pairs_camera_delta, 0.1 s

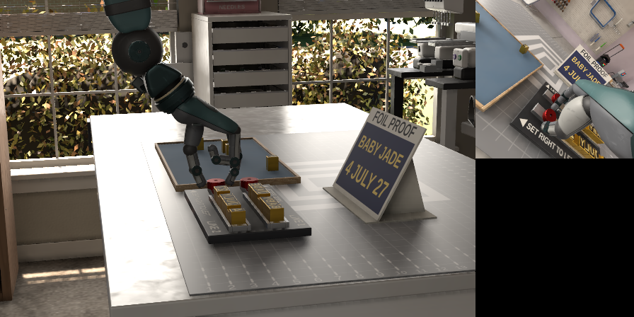R -36 31 1252, 2 98 22, 98 -6 19, 17, tips 16 25 124, 16 71 125, 7 43 70. Base. Camera 348, -2 -98 -22

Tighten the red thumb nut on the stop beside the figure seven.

position x=+0 y=+0 z=+0 rotation rx=+0.1 ry=+0.0 rz=+0.0 grip=-5 thumb thumb_x=-16 thumb_y=+5 thumb_z=+0 index index_x=+15 index_y=-5 index_z=+0 middle middle_x=+0 middle_y=+0 middle_z=+0 | base forward=+0 left=+0 turn_left=+0.0
